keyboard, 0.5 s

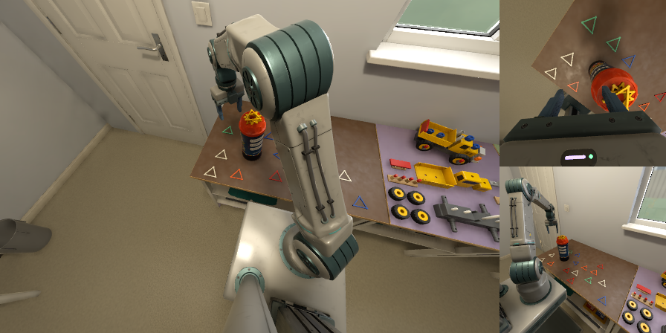R -78 485 520, 0 100 0, 84 0 54, 73. Base. Camera 1538, 0 87 49, 100 0 0

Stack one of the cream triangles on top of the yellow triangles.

> a81 f80 s7 e6
